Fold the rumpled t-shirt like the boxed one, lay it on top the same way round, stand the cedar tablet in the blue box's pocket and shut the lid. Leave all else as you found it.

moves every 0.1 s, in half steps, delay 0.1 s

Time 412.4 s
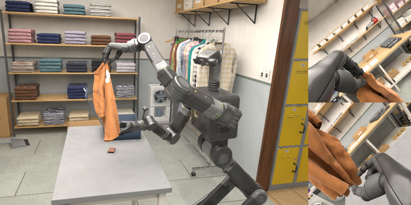C514 R451625578459510409409500541013t515527624i515566625m506544575r490541566l478539560e532663664 L438530575444583503582557496000t515464624i522449626m504449627r488453622l473451610e526552524

R490502475e478490490
R492500475e480490491
R491500477e480490491
R493500480e479488493
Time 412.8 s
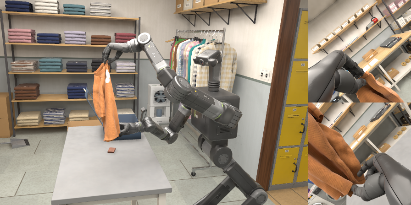C514 R449625573459510409409500541013t515527624i515566625m506544575r490541566l478539560e528661662 L438530574444583503582556496000t515464624i522449626m504449627r488453622l473451610e526552524

R492500482e481488495
R495498486e484490496
Re490494498
hold
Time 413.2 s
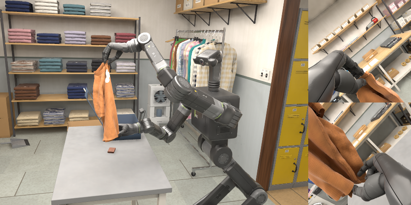C514 R447626569459510410409500542013t515527624i515566625m506544575r490541566l478539560e525659661 L438530575444582503582557496000t515464624i522449626m504449627r488453622l473451610e526552524

hold
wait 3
R500498502
hold
hold
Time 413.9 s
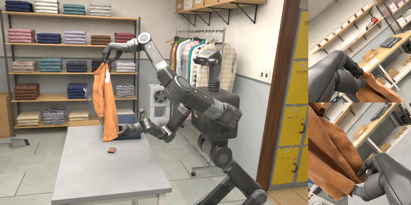C514 R447626569459510409409500541013t515527624i515566625m506544575r490541566l478539560e524659661 L438530575444583503582556496000t515464624i522449626m504449627r488453622l473451610e526552524

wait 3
Rt500503500
Rt500506500i500496500
hold
Rt500505500
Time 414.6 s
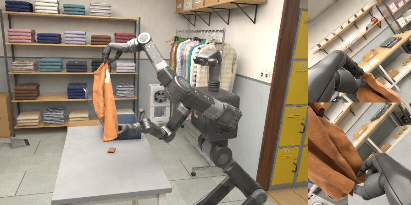C514 R446626569459510410409500541008t515531624i515564625m506544574r490541566l478539560e524659661 L438530575444583503582556496000t515464624i522449626m504449627r488453622l473451610e526552524

Rt500504500i501496500
Rt500504500
Rt500504500i500496500
Rt500504500i500496500
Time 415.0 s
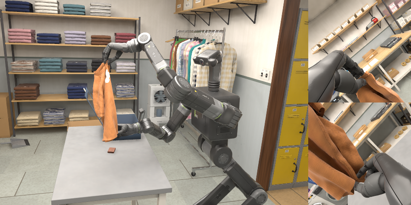C514 R446626569459510410409500541001t515536624i516560625m506544574r490541566l478539560e524659661 L438530575444583503582556496000t515464624i522449626m504449627r488453622l473451610e526552524

Rt500504500i500496500
Rt500504500i501496500
Rt500505500i501496500
Rt500505500i501495500
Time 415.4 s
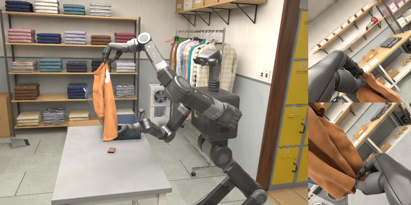C514 R446626569459510410409500541000t515540625i516556626m506544574r490541566l478539560e524659661 L438530575444583503582556496000t515464624i522449626m504449627r488453622l473451610e526552524

Rt500506500
Rt500507499i501493498
Ri501492498
Rt501517494i503482494m500500499r500500499l501500499
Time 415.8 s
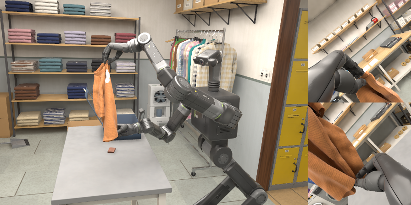C514 R446626569459510410409500541000t515541626i516556627m506544574r490541566l478539560e524659661 L438530575444583503582556496000t515464624i522449626m504449627r488453622l473451610e526552524

Rt503534484i506466483m500500497r500500497l501500497
Rt506549471i509454468
Rt506550470i509454467m500500497r500500497l501500497
Rm500500497r500500497l501500498
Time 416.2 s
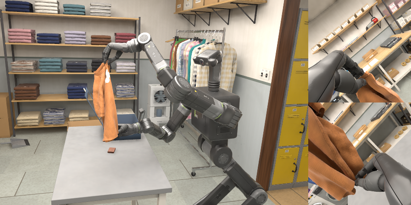C514 R446626569459510409409500541000t513543625i517553626m506544572r490541563l479539557e524659661 L438530575444583503582556496000t515464624i522449626m504449627r488453622l473451610e526552524

Rt509547471m500500497l500500498
Ri510454468m500500497r500500497l500500498
Rm500500497l500500498
Rm500500497r500501497l500501498
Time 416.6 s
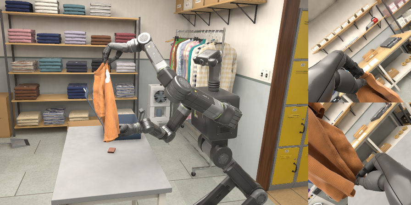C514 R446626569459510409409500541000t512545625i517554626m506544568r490540560l479539554e524659661 L438530575444583503582556496000t515464624i522449626m504449627r488453622l473451610e526552524

Rm500500497l500501498
Rm500500497r500501498
Rm500500497l500501499
Rr499501499l500501499
Rm500501498
Rr500501499
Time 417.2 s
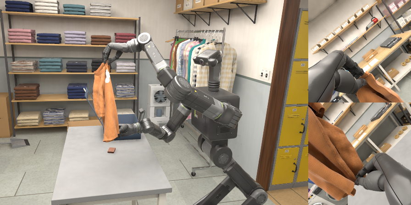C514 R446626569459510409409500541000t512545625i517554626m506545564r490542557l478541551e524659661 L438530575444583503582556496000t515464624i522449626m504449627r488453622l473451610e526552524

Rr500501499
hold
R501498502 L504496499
R498496508502500500500 L503496486
R494494517508498502500 L502494474502502500500e509498480
R488492522511496505500 L503494464502502499500e510502476
R486492523511496505500 L503492462502502499500e507504479
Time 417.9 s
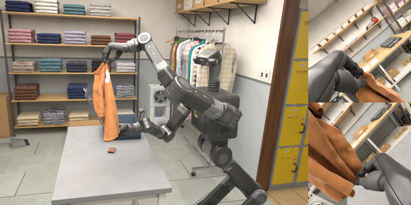C514 R446625570459512410409499541000t512545625i517554626m506545563r490543556l478541551e523658662 L438530572444583503582556496000t515464624i522449626m504449627r488453622l473451610e526552522

R486492523511496505500 L502494459505502497500e505506481
R486490525514496503500 L500496457
R486488525516494504500 L503496455504502499500
R485486527516494504500 L503498453504502499500
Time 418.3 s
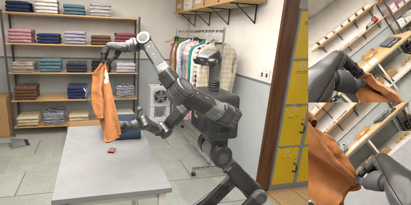C514 R443625575461518410408493538000t512545625i517554626m506546563r490543556l478541551e519655669 L438529565445583506583555496000t515464624i522449626m504449627r488453622l473451610e528553518

R483484529515494506500 L504498451504502499500
R483484529515494506500e469462544 L502502449505502497500
R481480528517494506500 L502502449
R480478530517494504500 L502504449505502497500
